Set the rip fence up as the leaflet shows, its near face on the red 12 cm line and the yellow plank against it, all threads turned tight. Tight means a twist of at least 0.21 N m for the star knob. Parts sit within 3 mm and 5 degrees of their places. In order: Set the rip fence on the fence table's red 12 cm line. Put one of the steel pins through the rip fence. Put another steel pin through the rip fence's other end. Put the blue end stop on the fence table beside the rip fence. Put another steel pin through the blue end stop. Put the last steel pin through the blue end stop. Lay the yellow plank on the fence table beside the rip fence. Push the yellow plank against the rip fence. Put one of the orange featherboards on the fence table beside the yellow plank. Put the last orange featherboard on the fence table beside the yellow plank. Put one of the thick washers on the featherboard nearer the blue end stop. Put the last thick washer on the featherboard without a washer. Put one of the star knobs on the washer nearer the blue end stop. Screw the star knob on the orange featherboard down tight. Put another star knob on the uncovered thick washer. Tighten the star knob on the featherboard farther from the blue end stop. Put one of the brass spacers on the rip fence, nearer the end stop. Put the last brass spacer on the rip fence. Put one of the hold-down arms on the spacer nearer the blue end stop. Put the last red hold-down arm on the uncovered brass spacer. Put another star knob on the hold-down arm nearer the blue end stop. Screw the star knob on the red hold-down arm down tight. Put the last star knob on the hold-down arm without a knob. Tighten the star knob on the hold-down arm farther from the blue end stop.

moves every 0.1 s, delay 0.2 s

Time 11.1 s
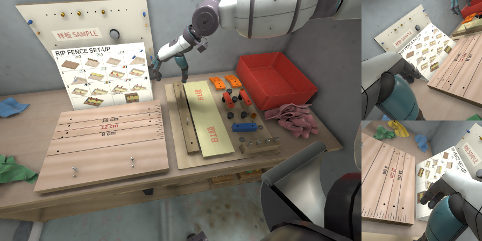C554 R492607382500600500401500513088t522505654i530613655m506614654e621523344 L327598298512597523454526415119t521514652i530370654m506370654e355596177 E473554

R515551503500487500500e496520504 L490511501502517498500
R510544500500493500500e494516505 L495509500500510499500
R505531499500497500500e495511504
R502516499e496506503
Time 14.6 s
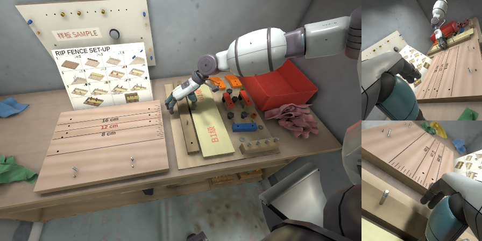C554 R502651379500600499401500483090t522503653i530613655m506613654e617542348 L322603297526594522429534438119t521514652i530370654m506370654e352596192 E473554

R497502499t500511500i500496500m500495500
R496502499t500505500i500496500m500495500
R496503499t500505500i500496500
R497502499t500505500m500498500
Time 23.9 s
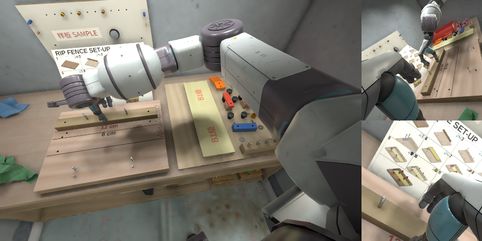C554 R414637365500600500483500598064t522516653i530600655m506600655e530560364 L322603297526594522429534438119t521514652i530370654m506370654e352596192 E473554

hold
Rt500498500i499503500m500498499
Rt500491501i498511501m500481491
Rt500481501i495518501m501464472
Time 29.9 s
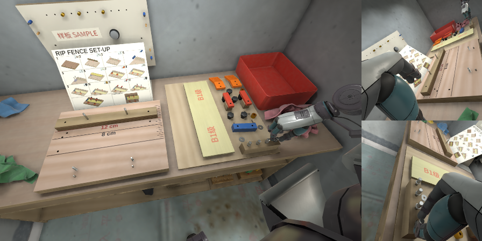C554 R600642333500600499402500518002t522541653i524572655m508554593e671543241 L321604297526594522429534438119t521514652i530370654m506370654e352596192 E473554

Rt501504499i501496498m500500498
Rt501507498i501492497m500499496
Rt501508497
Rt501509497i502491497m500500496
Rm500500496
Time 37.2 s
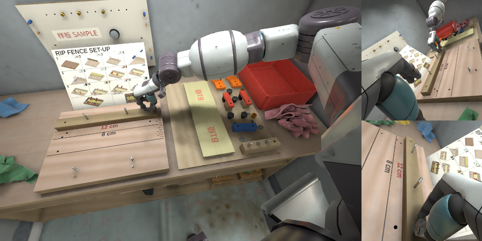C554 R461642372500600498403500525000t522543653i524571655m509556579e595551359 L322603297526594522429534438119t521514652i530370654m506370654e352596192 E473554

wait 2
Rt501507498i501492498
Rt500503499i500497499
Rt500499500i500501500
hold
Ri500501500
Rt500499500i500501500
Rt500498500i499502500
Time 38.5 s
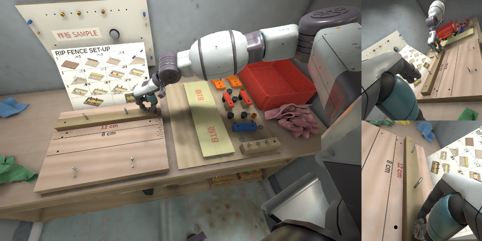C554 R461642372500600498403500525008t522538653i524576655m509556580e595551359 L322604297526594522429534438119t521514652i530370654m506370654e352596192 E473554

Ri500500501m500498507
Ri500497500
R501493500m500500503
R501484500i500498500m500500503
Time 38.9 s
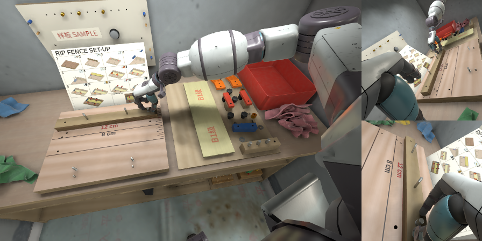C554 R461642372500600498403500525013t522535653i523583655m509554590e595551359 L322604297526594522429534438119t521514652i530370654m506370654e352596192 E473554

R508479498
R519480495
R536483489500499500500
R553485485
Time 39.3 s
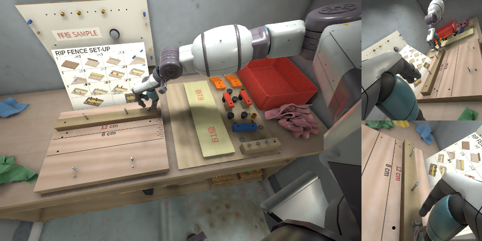C554 R462636372500600498403500525012t522535653i523581655m509554593e597549358 L322604297526594522429534438119t521514652i530370654m506370654e353596192 E473554

R563488482500499500500e559489466
R565491481e560489461
R565493481e559492455
R565495481499498499500
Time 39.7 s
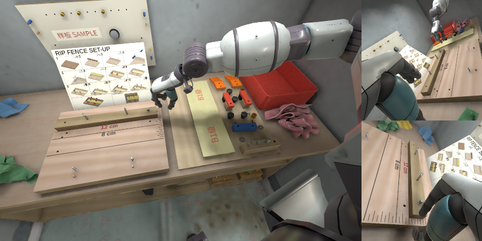C554 R486629365499600499403500524012t522535653i523581655m509554593e617545348 L321603297526594523429534438119t521514652i530370654m506370654e352596192 E473554

R564494481
R565497480
R566498481500499499500
R566498481
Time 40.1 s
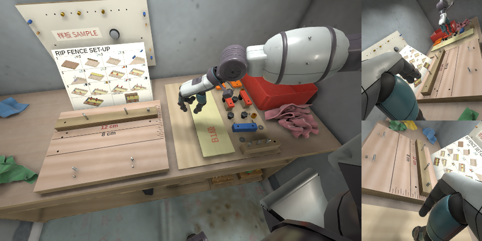C554 R510626358499600499403500522012t522535653i523581655m509554593e642542326 L322604297526594523429534438119t521514652i530370654m506370654e353596192 E473554

R566499481499499499500
R566500481499498500500e531498428
R565501481
R565502481499499499500
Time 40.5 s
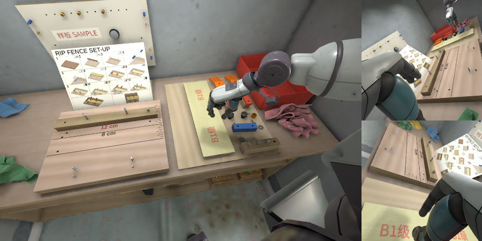C554 R541625349500600500402500521012t522535653i523581655m509554593e661540297 L322603297526594523429534438119t521514652i530370654m506370654e352596192 E473554

R566503481499499499500e514496432
R566504482e510499432
R563507482500499499500e505501439
R558509484e501501451
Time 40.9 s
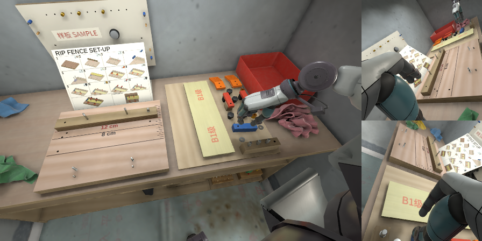C554 R569626341499600500402499519012t522535653i523581655m509554593e670539266 L322604297526594523429534438119t521514652i530370654m506370654e353596192 E473554

R545511488499499499500
R531513492
R517511496
hold
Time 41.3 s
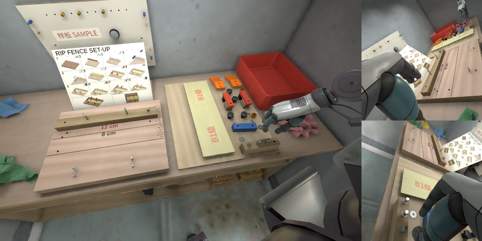C553 R591630335499600500402499518012t522535653i523581655m509554593e671539244 L322603297526594523429534438119t521514652i530370654m506370654e352596192 E473554

hold
hold
R495510496
R491520493
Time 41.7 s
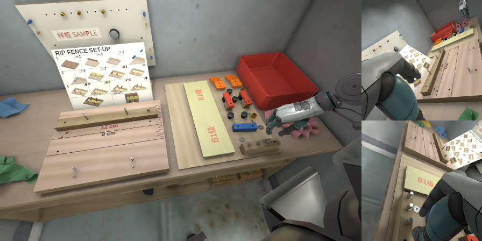C554 R593632333500600500402500518012t522535653i523581655m509554593e671539241 L322604297526594522429534438119t521514652i530370654m506370654e353596192 E473554

R492524494500499500500
R496522497e500505509
R499514499e500505505
Re500502501
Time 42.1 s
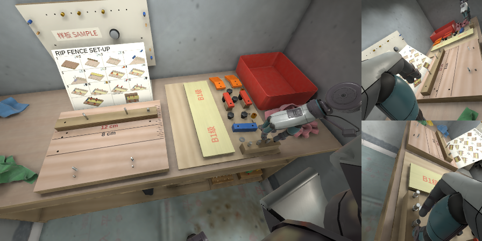C554 R591640331500600499401500517012t522535653i523581655m509554593e671539244 L322604297526594522429534438119t521514652i530370654m506370654e353596192 E473554

hold
Rt499502500i500497500
Rt500505500i501494500
Rt500505500i501494500
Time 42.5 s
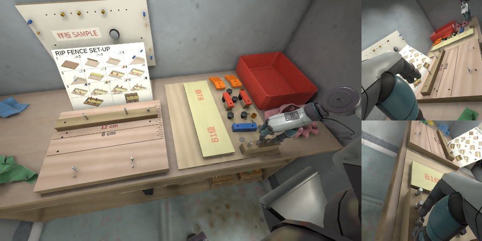C554 R590642331500600500401500517012t522535653i523580655m509554593e671540245 L322604297526594522429534438119t521514652i530370654m506370654e352596192 E473554

Rt500505500i501494500
Rt500504500i501494500
Rt500504500i501494500
Rt500505500i500498500
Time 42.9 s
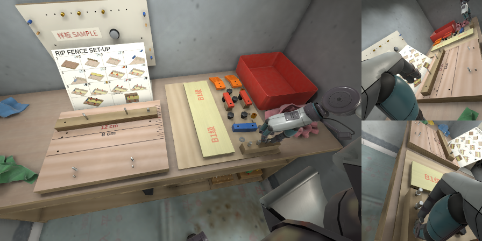C554 R590642331500600500401500517002t522541653i524573655m509554593e671540245 L322604297526594522429534438119t521514652i530370654m506370654e352596192 E473554

Rt500503499i500496499m500500499
Rt500506498i501493497m500500497
Rt501508497i502490496m500499496
Rm500500496
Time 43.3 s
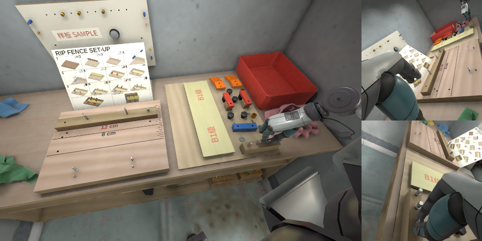C554 R590642331500600500401500517000t522543654i524571656m509554592e671540245 L322604297526594522429534438119t521514652i530370654m506370654e353596192 E473554

Rt501510497i501490497m500500496
R500500500m500500496
Rm500500496
hold
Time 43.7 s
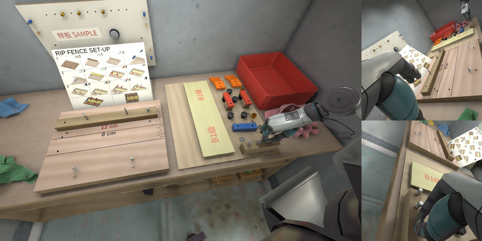C554 R590642331500600500401500517000t521543653i524570655m509554587e671540245 L322604297526594522429534438119t521514652i530370654m506370654e353596192 E473554

R500498500t501509498m500500496
R500489500
R500480500m500500497
R500474500m500501497
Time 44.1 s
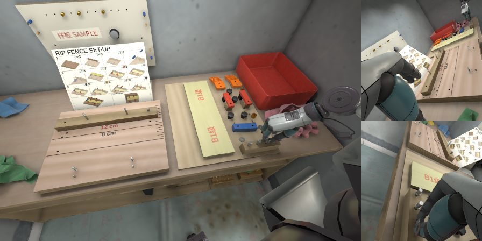C554 R590641331500600500401500517000t521543653i524570655m509554582e671540245 L322604297526594522429534438119t521514652i530370654m506370654e352596192 E473554

R498471500e499498491
R488467504e500498498
R475463508e500497511
R459465512499501500500e501496528
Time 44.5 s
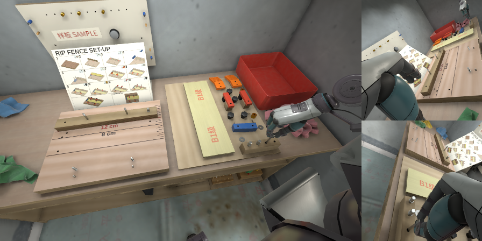C554 R590631331500600500401500517000t521543653i524570655m509555579e671538241 L322604297526594522429534438119t521514652i530370654m506370654e353596192 E473554

R445470516e500499546
R437476517e498500557
R435481517e493501565
R434485515500501500500e488503569
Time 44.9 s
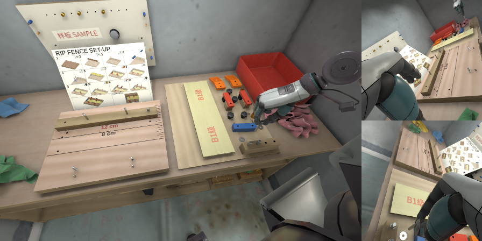C553 R574617336500600499402500518000t521543653i524570655m509555579e671537253 L322603297526594522429534438119t521514652i530370654m506370654e352596192 E473554

R433487514
R432489513501501501500
R432490514
R432492513
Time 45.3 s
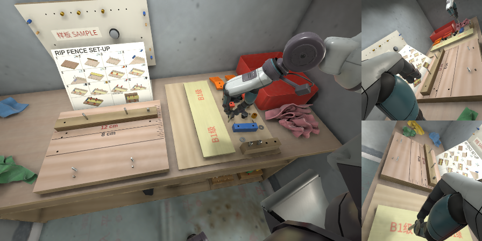C554 R542608343501600499402502519000t521543653i524570655m509555579e666537282 L322603297526594522429534438119t521514652i530370654m506370654e352596191 E473554

R432494512
R432495512501501501500e451500569
R431496511e447499565
R431496510501501501500e443500560
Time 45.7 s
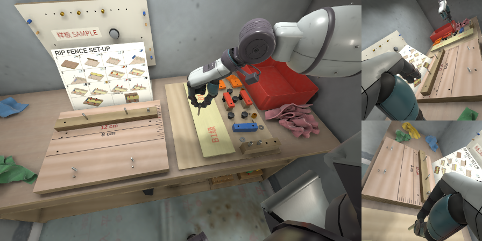C554 R513605348501600499402501520000t521543653i524570655m509555579e651540314 L322603297526594522429534438119t521514652i530370654m506370654e352596191 E473554

R431500508e439503555
R431498509501501501500e437501549
R431499509e434501544
R432501508501501500500e433502539
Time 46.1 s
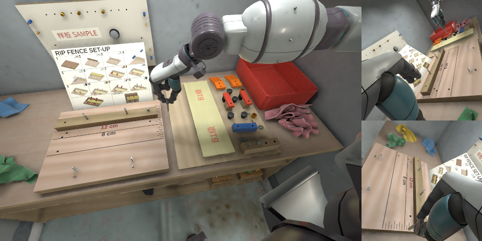C554 R483604352501600499402501521000t521543653i524570655m509555579e626540342 L322604297526594522429534438119t521514652i530370654m506370654e352596192 E473554

R431502507e432503533
R431502506501501501500e431503527
R431504506e431504522
R431506505501501501500e431505517
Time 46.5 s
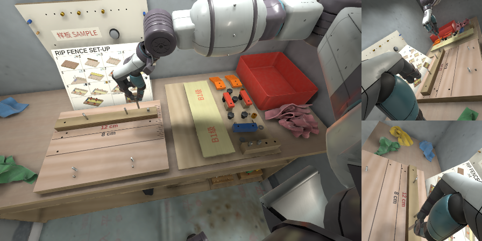C554 R454604355501600499402501522000t521543653i524570655m509555579e597541359 L322603297526594522429534438119t521514652i530370654m506370654e352596192 E473554

R431505505501501501500e431504512
R431507504e432505507
R432510503501501500500e432507503
R432511502e433508499
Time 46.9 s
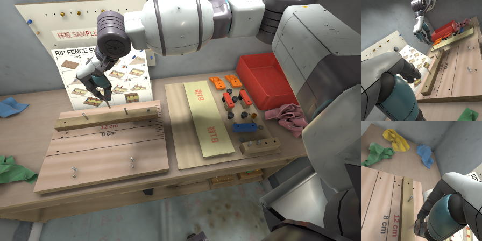C554 R424606357501600499403501523000t521543653i524570655m509555579e567542367 L322603297526594522429534438119t521514652i530370654m506370654e352596192 E473554

R432513501501501501500e434510495
R433516500e435511491
R435519500501501501500e436512487
R441525499e442515484
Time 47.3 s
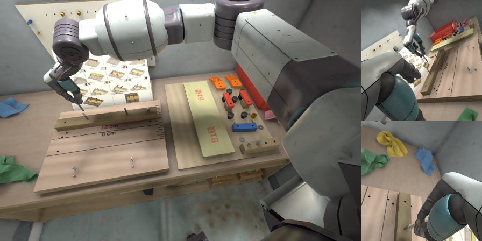C554 R398610357501600498403502524000t521543653i524570655m509555579e537545367 L322604297526594522429534438119t521514652i530370654m506370654e353596192 E473554

R450528499502501501500e451517483
R467528500e467517487
R483525501e483515492
R496518502e495510496
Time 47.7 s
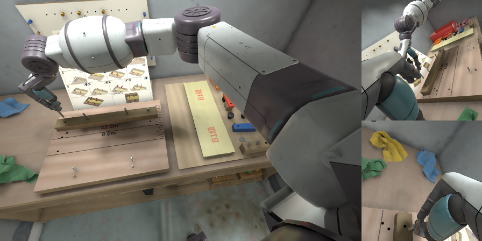C554 R370621355501600499403501525000t521543653i524570655m509555579e511551360 L322604297526594522429534438119t521514652i530370654m506370654e353596192 E473554

R501509503e500504499
R501504502
hold
hold
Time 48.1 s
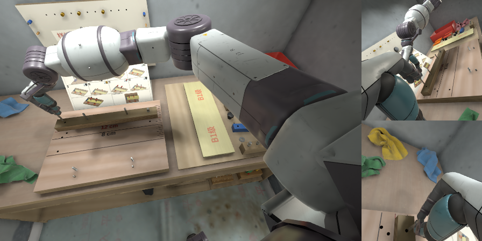C554 R367627356500600500403500525000t521543653i524570655m509555579e506555358 L321603297526594522429534438119t521514652i530370654m506370654e352596192 E473554

hold
Rt502510497i501491497m500501500
R501502500
R500504500500500501500
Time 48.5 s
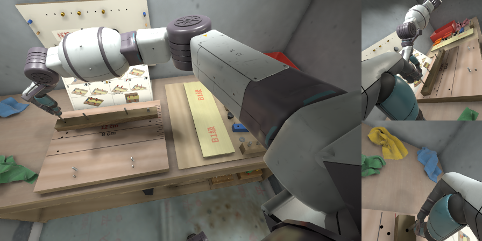C554 R367627356500600500403500525000t521543653i524570655m509555579e506555358 L322604297526594522429534438119t521514652i530370654m506370654e353596192 E473554

R499506500
R500506500
R500505501
R500505501
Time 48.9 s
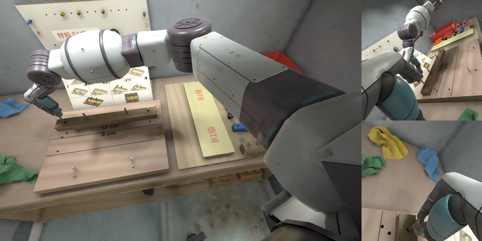C554 R367629356499600500403499525000t522544653i524570655m509556579e507557357 L322604297526594522429534438119t521514652i530370654m506370654e352596192 E473554

R500505500
R500506500
R500506500
R500506500
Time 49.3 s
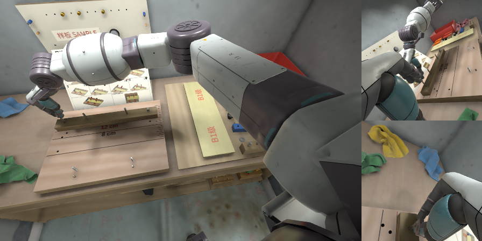C554 R367632356499600500403499525000t522544653i524570655m509556579e506558357 L322604297526594522429534438119t521514652i530370654m506370654e352596192 E473554

R500505501
R501505501
R501505500
R500506500
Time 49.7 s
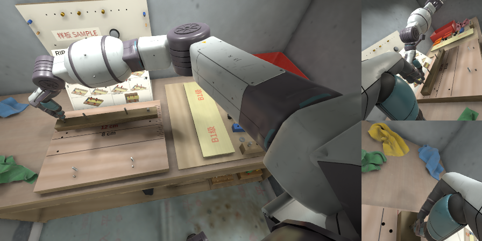C554 R367634356499600500403499525000t522544653i524570655m509556579e506560357 L322604297526594522429534438119t521514652i530370654m506370654e353596192 E473554

R500506500
R500506499
R500505499
R500505500
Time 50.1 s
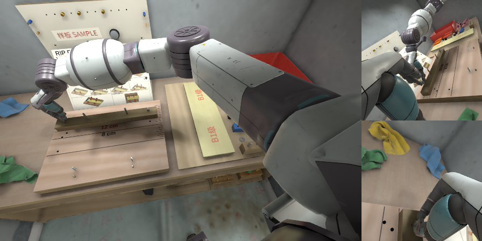C554 R367636356499600500403499525000t522544653i524571655m509556579e506561357 L322604297526594522429534438119t521514652i530370654m506370654e352596192 E473554

R500505500
R500506500
R500506500
R500506500e499500500
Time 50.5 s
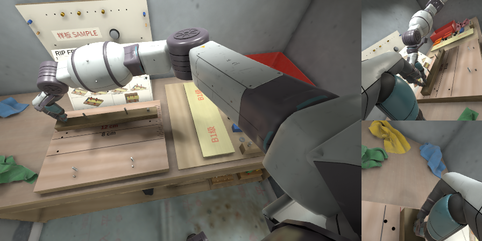C554 R367639356499600500403499525000t522544653i524571655m509556579e506562356 L322604297526594522429534438119t521514652i530370654m506370654e352596192 E473554

R500506500
R500505500
hold
hold
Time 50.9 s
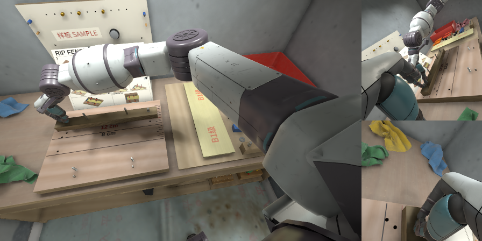C554 R367641356499600500403499525000t522544653i524571655m509556579e506563356 L322603297526594522429534438119t521514652i530370654m506370654e353596192 E473554

hold
Rt501507498i501493498
Rt500502499i500498499
Rt500499500i500501500
hold
Ri500501500
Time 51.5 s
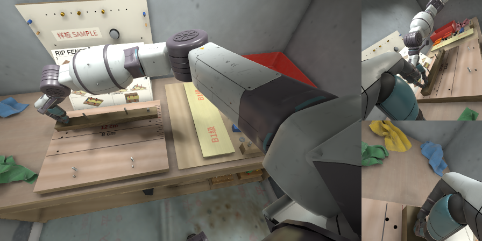C554 R367641356499600500403499525000t522543653i524571655m509556579e506563356 L322603297526594522429534438119t521514652i530370654m506370654e352596192 E473554

Rt500499500i500501500
Rt500497500i499503500
Rt500493500i499508500m500499503
Rt500493500i498511499m500498505
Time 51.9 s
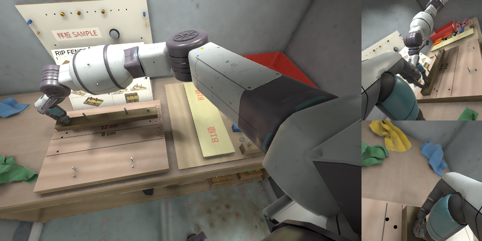C554 R367641356499600500403499525002t521542653i524572655m509556579e506563356 L322603297526594522429534438119t521514652i530370654m506370654e352596192 E473554

Rt500496500i499510499m500499509
Rt500499500i499504500m500501506
Ri500499501m500500504
Rm500500503
